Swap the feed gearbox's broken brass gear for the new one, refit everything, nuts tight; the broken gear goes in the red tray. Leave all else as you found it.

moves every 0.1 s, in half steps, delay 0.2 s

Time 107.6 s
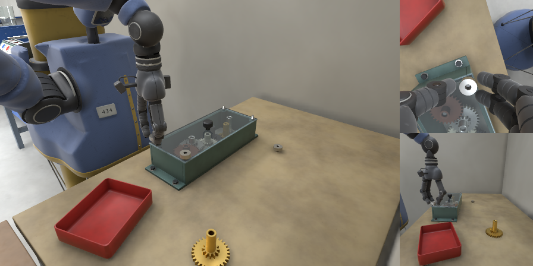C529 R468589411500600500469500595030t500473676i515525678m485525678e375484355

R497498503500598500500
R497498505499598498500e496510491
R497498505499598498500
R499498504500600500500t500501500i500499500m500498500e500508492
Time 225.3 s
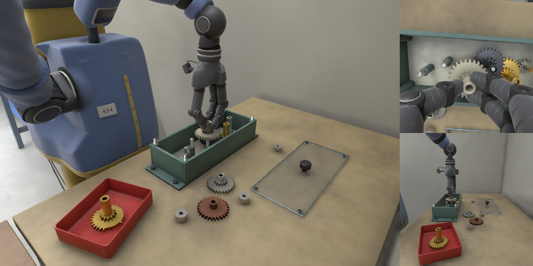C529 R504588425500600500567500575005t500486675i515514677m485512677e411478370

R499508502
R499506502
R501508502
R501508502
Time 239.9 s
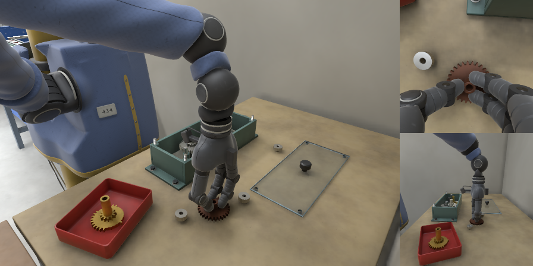C529 R506609367500600500567500574005t500486676i515513678m485514678e401494350

R501428504e488470524
R499410504500502500500e487464528
R495400514e484458533
R489406530500504500500t500512495i500491497m500491497e482460534
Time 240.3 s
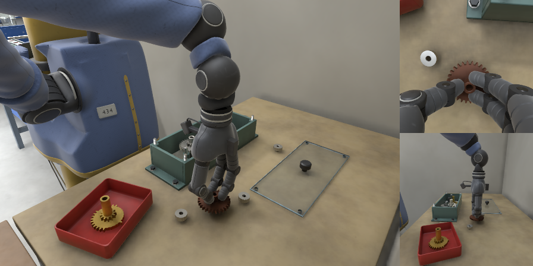C529 R506601367500600500567500574005t500486676i515513678m485514678e399490353

R478432559t500514494i500490496m500490496
R466460585t500515493i500489495m500488495
R460484599499502502500e480488509
R458494602e484490508
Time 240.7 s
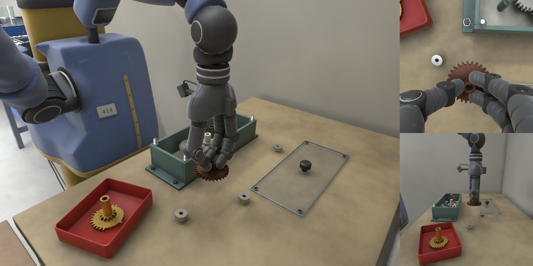C529 R504583373501600500569499573005t500486676i515513678m485514678e394482360

R459498604500504500500i500489496e486494504
R460502601e488496501
R463514590502502501500e497504497
R472528574502502501500e508512490
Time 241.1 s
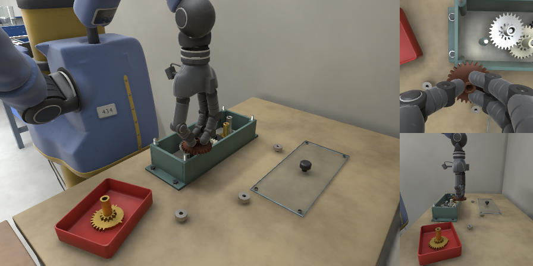C529 R495581394501600499570500571005t500486676i515513677m485514678e390479362

R485538545e512518482
R494538518e511518480
R499524504t500512495i500491497m500490496
Rt500510496i500493498m500492497
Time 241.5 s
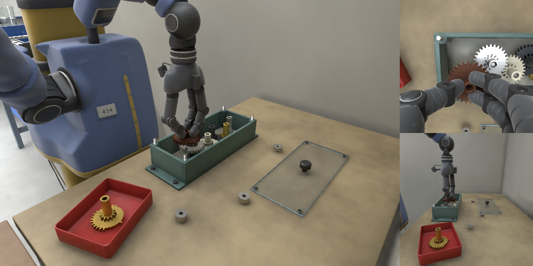C529 R489586408500600499571500570005t500486676i515513678m485514678e390479362

R499498504i500493497
Ri500492497
Rt500510496
hold
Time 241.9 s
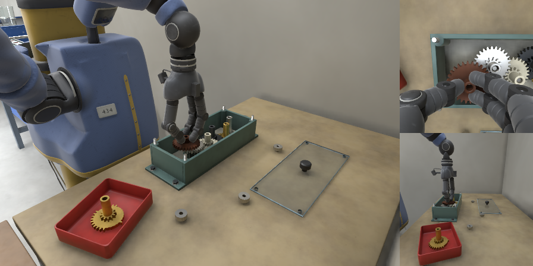C529 R489590409500600500571500570005t500486676i515513678m485515678e391481360

R499500502
R499504502500498500500
R499508502
R499508502
R499508504
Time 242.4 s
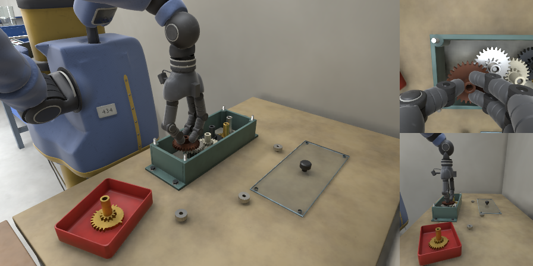C529 R489590409500600500571500571005t500486676i515513678m485515678e392481360

R499506504
R501506502
R501508502
R501510502t500512495i500491497m500490496
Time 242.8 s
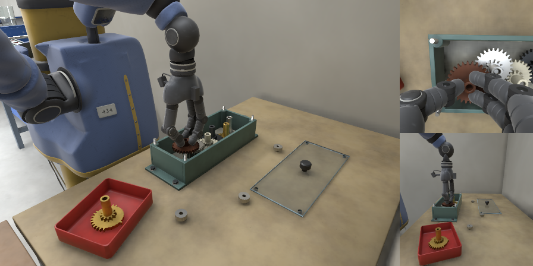C529 R489592409500600500571500571005t500486676i515513678m485515678e392482359

R501508502t500510495i500493497m500491496
R501506502
R501506502t500510496
R501506502
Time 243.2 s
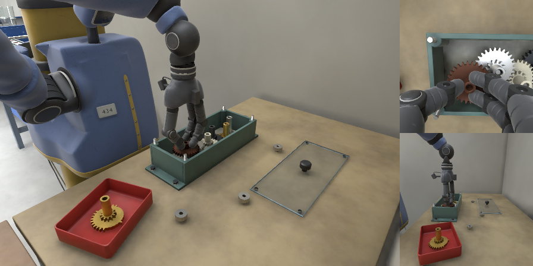C529 R489594408500600500571500571005t500486676i515513678m485514678e393483358

R501506502
R501506502
R501506504
R501506504
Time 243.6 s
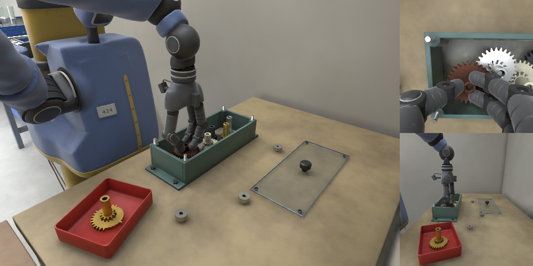C529 R489596408500600500571500571005t500486676i515513678m485514677e394484357

Rt500511495i500493497
Rt500513494i500491497m500490496
R501498502t500514494i500490497m500489496
hold
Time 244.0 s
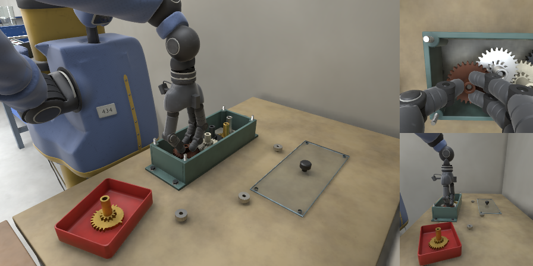C529 R489597408500600500571500571005t500486676i515513677m485514677e394484357

Ri500490496
hold
hold
hold
Rt500507497i500495498m500494498
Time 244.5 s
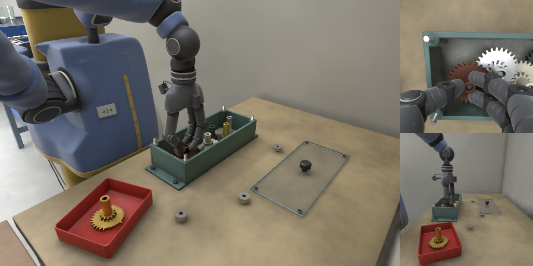C529 R489597408500600500571500571006t500486676i515513678m485514677e394485357

R501496502t500501500i500499500m500499500
Rt500498500i500501500m500501500
Rt500498500i500503500m500503500
R499496502t500497500i500504500m500504500
R499492502t500492500i500510500m500509500
R501478504t500488500i500515500m500514500
R505462503i500512500m500509500
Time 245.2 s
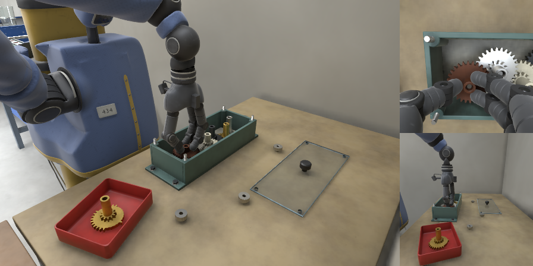C529 R489597408500600500571500571013t500482676i515516678m485518678e394485357

R519440501i500506500
R541428500500498500500i500501500e511470534
R576442499t500499500e546472542
R605466498e579484543
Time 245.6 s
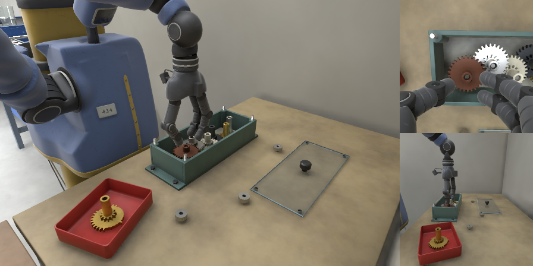C529 R491587408501600500570499571035t500471676i515529678m485528678e393482359

R619488496498498501500e597496541
R620496494e599502540
R618500494e599508540
R619500496499498498500e598510545
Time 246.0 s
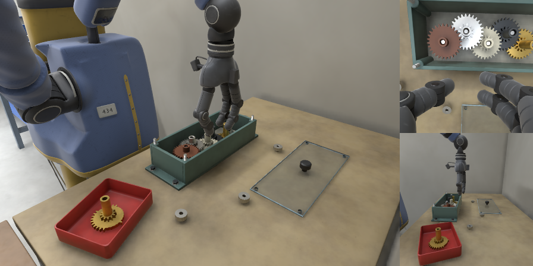C529 R513581407499600500569500572036t500471676i515529678m485528678e407478369

R621500496
R621500496
R620500494498498499500
R621502496e600524565
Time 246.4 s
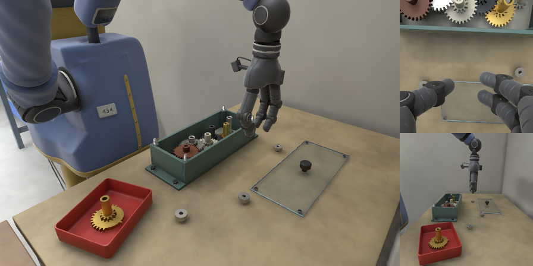C529 R538581405499600501569500573036t500471676i515529678m485528678e428479379

R619508496e600530567
R611522496499498496500e596540558
R580556496
R541586498
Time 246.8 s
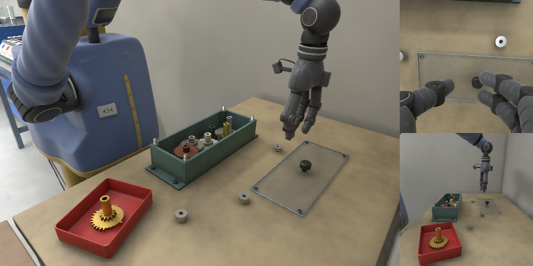C529 R563582404499600501568500573036t500471676i515529678m485528678e449483393

R512586499
R502564501498498499500
R499530502
R499510504
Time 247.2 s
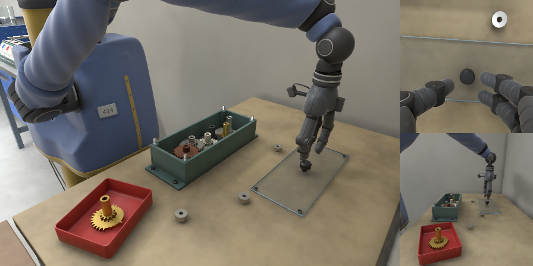C529 R571598403500600500567500574036t500471676i515529678m485528678e460493393

hold
hold
hold
hold
R501510502t500502500i500498500m500499500
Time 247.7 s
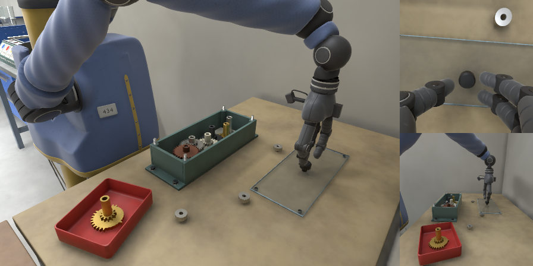C529 R571601403500600500567500574036t500471676i515529678m485528678e461495391

R500522500500502500500t500508498i500494499m500494499
R500528500t500503499i500497499m500498499
R501524502t500509497i500493498m500493498
R499518504t500502501i500497501m500497501
R499510502t500498501
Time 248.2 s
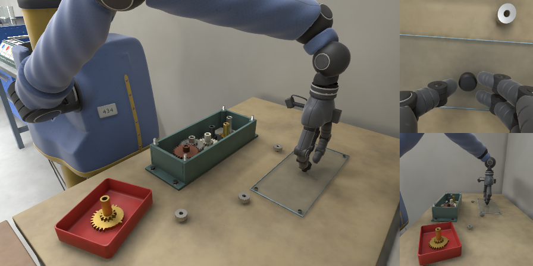C529 R571605403500600500567500574027t500476675i515525677m485525677e462498389

R501508502t500495502i500503501m500498501
R501504502m500496500
Rm500495500
R499500502
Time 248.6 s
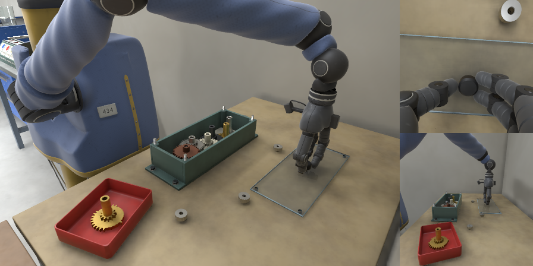C529 R571608403500600500567500574024t500476676i515523678m485522678e462499388

Rt500507498i500495499m500496499
Rt500515495i500488497m500490496
Rt500522491i500482494m500485493
Rt500515494i500489496m500488495
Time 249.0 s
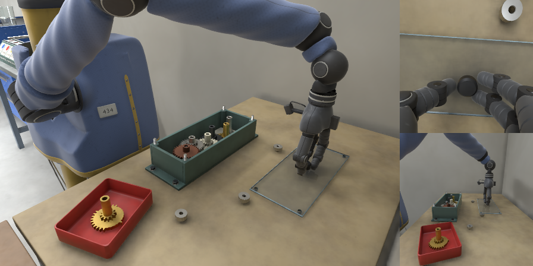C529 R572608403500600500567500574025t500474676i515525678m485519678e462500388

R499494504t500514495m500489496e503498505
R499476504i500489497e499490513
R501454504e497482519
R501424502t500516494i500487496m500488496e493472529
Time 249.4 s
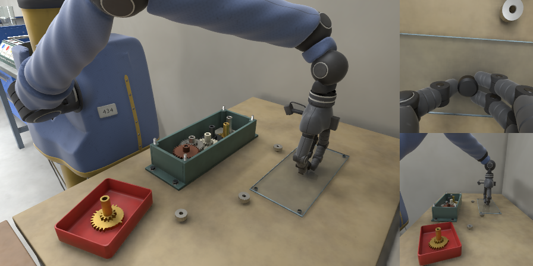C529 R571609403500600500568500574018t500478675i515521677m485517677e462499388

R499402502t500514495i500488496e489462536
R487392507t500516494i500486495m500487495e481454538
R473398515t500519492i500484494m500485494e471452532
R442422525t500520492i500483494m500484494e450454505
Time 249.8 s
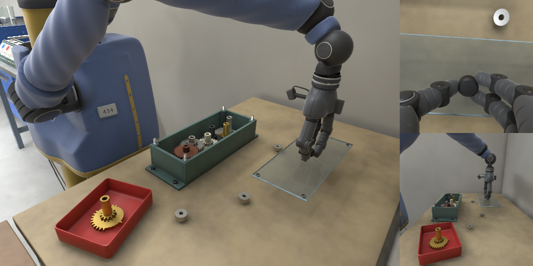C529 R571595403500600500567500574018t500479675i515521678m485517677e459493393

R414454537e431460474
R397478541e424470454
R394492544e425480449
R394498544e427484451
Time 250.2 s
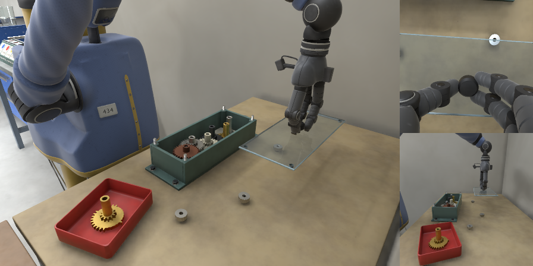C529 R560579407501600499567500574018t500479675i515521678m485517677e448482394

R394498546e430488452
R394498546e431490456
R394498546e432494460
R394498546e434496461
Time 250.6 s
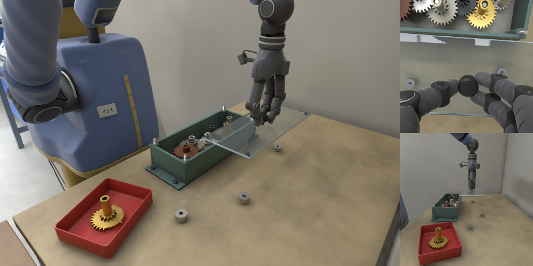C529 R538579416501600499567500574018t500479675i515521678m485517677e431478383

R396498544e437498463
R407504539e448500468
R426510534e462504473
R454520522e484510477
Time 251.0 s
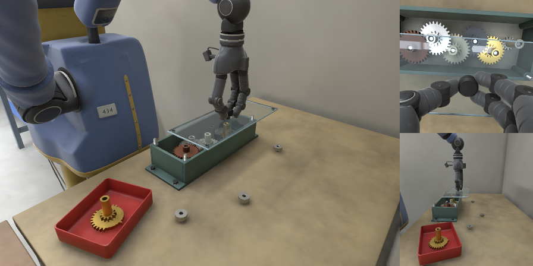C529 R516579425501600499567500574018t500479675i515521678m485517677e417476376

R480526511e499514482
R497518505502498501500i500482493
hold
hold
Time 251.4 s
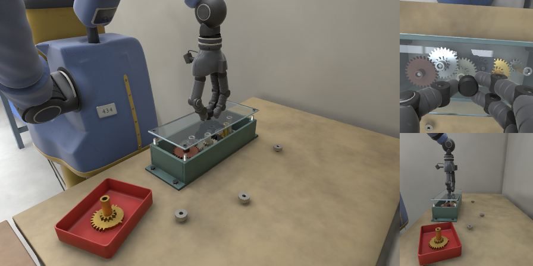C529 R505583429500600499567500574018t500479675i515521678m485517677e412477372

hold
R499498502
R499502502
R499504502
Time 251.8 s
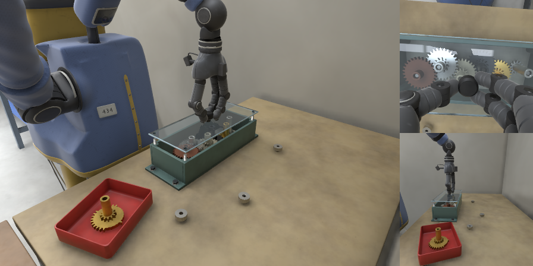C529 R505584429500600500567500574018t500479675i515521678m485517677e412478371

R499506502
R501506502
R501508502
R501506504
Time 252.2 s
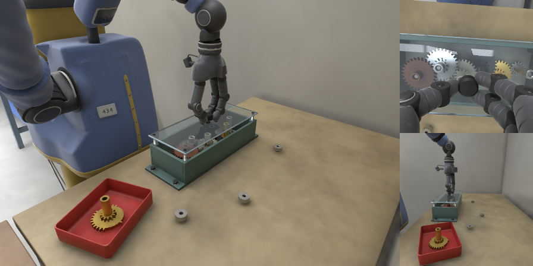C529 R505585429500600500567500574018t500479675i515521678m485517677e412478370

R499506504
R499506502
R499506502
R501506502
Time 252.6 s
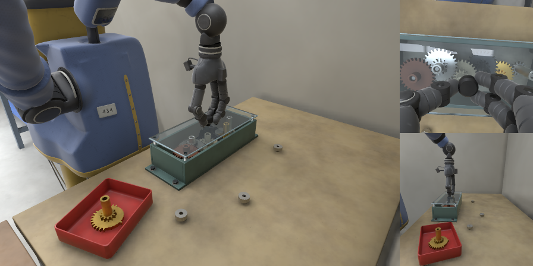C529 R505587429500600500567500574018t500479675i515521678m485517677e414479369

R501506502
R499508502
R499508504
R499506504
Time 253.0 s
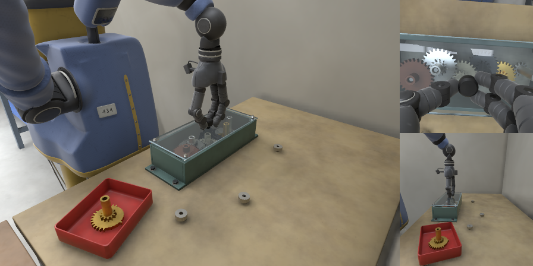C529 R505589429500600500567500574018t500479675i515521678m485517677e414481369

hold
R501496502
hold
hold
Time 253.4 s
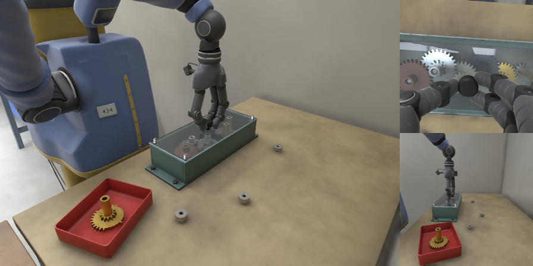C529 R505590429500600500567499574017t500479675i515521677m485516677e415481368

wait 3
Rt500518493i500484494m500486495
Rt500508497i500493498m500494498
Rt500499500i500501500m500501500
Rt500498500i500502500m500502500
Rt500497500i500503500m500503500
Rt500497500i500503500m500504500
R499496502t500495500i500505500m500509500
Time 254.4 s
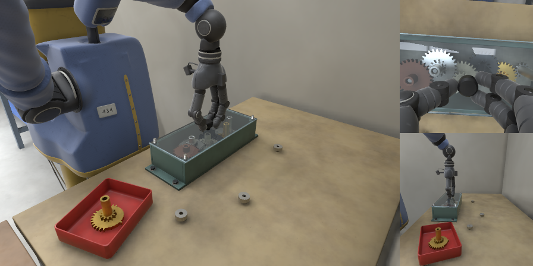C529 R505590429500600500567500574021t500477676i515523678m485518678e415481368

R499492502m500509500
R499480502i500502500m500506500
R507466502500496500500m500501500
R534458506500468500500t500504499i500496499m500495499
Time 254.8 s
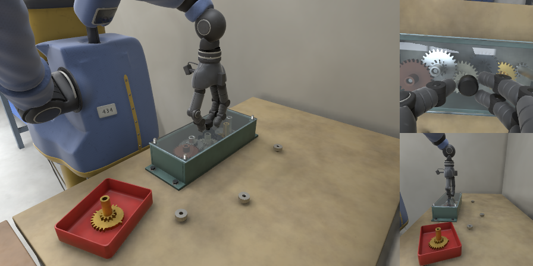C529 R505590429500600500567500574032t500472676i515527678m485526678e415481368

R568460507498438501500t500501500i500499500m500499500e530466558
R593476509498418501500t500506499i500495499m500495499e546458583
R605490508498412501500t500498501i500501501m500501501e559468584
R609498505500410500500t500498501e568484577
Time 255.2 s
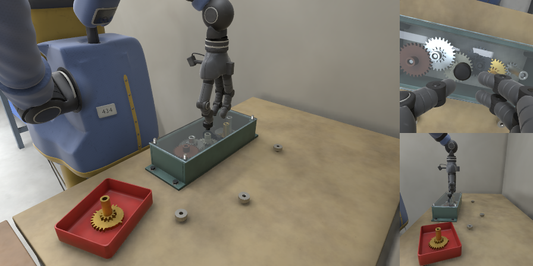C529 R512582430500600500549500587030t500473675i515526677m485525677e417477375

R610498502499408498500e569492575
R611498504499408498500e570494579
R612500508499406498500m500501500e571498583
R609514507499406498500e574506578
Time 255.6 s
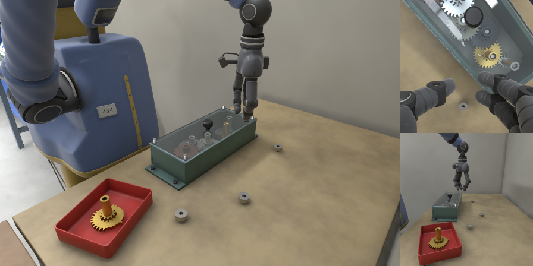C529 R534581430499600500486500599031t500472676i515526678m485526678e430471393

R602534504501404498500e574516570
R569566503501406498500
R530592503499408496500
R504590501499422496500
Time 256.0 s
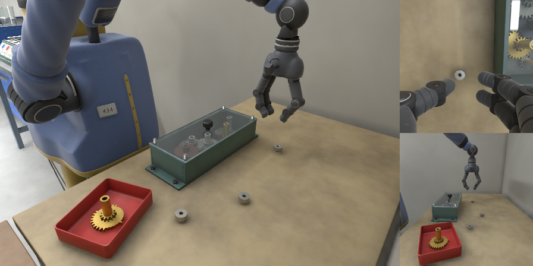C529 R554583431499600500433499574032t500472676i515526678m485526678e446472410

R498568501501442498500
R498538501501466498500
hold
R499500502
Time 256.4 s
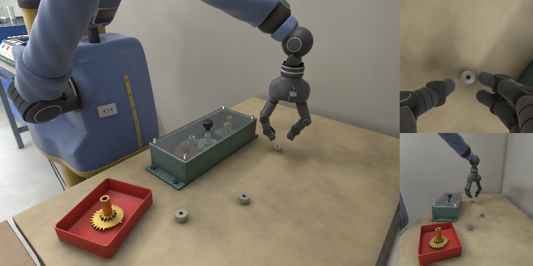C529 R561600431500600500403500523032t500472676i515527678m485526678e452476413

hold
R499500502t500501500i500499500m500499500
R499514502t500503499i500497499m500497499
R499532502t500501500i500498500m500498500
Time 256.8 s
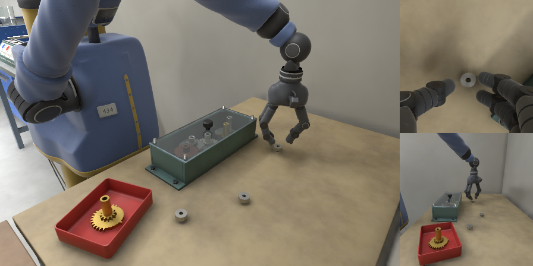C529 R561604431501600500401501513032t500472676i515527678m485526678e452476412

R499534502t500509500i500495500m500495500
R500520500
R501508502t500504500i500495500m500495500
R499502502t500498500i500499500m500495500
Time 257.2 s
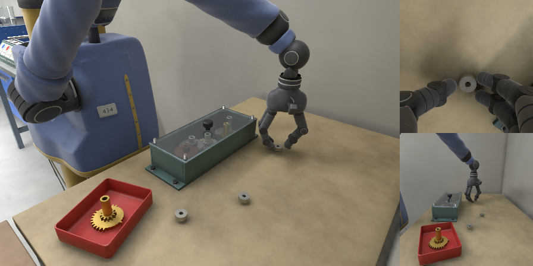C529 R561609431501600500401500513026t500475676i515524678m485524678e454478411

R499502502t500503499i500498499m500498499e506502507
Rt500509497i500495498m500496498e504502507
Rt500512496i500493498m500495498
Rt500509497i500494498m500495498
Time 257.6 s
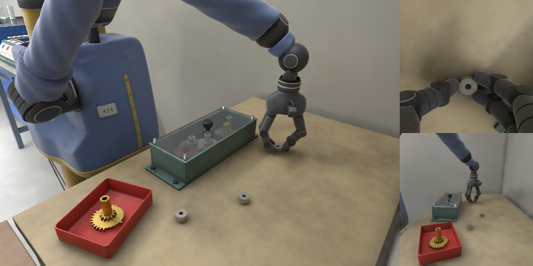C529 R560610431501600500401501513020t500478676i515521678m485520678e455479411

R499500502
hold
R499498502500498500500t500509497i500493498m500494498
R501486502500488500500t500511496i500492497m500493498
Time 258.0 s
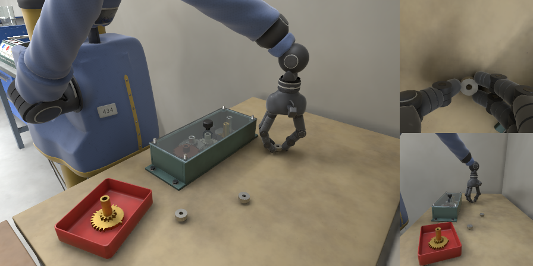C529 R561610431501600500401501513017t500481676i515521678m485520678e455479411

R501468502500474500500
R501448502500448500500
R499436502500422500500t500510496
R499432502500408500500
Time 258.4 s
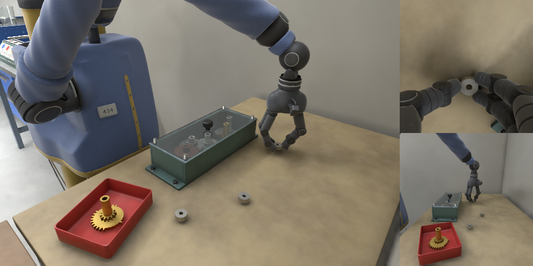C529 R561608431501600501400500504017t500481676i515521678m485520678e453477413

R501432502500406500500
R499432504500406500500e476466566
R494434508500404500500e475468564
R482442517500406500500e471472541
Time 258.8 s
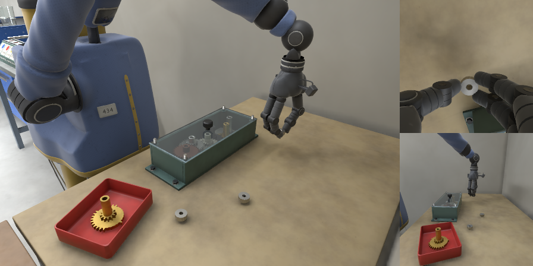C529 R560594431501600501416501445017t500481676i515521678m485520678e447469424

R472454526501408502500e471478514
R462470535501408502500e471484493
R455482543501406502500e471488476
R452490546500406500500e473492468
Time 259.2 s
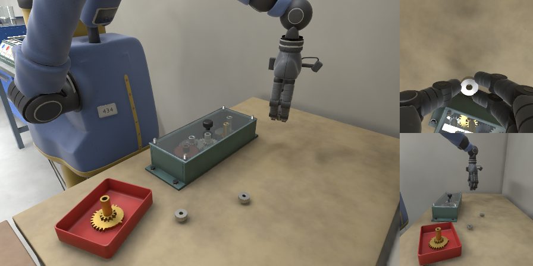C529 R557583434500600500470500405017t500481676i515521678m485520678e440462434

R452494546500406500500e476496465
R454502545501404502500e479494483
R455512543501404502500
R467524533501418502500
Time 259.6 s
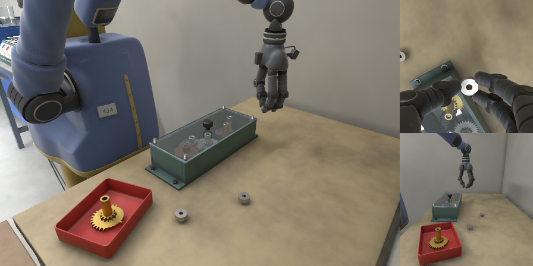C529 R548580443501600500537500407017t500481676i515521678m485520678e433459428

R484530519501440502500
R497526505501466502500
hold
R501500502500498500500
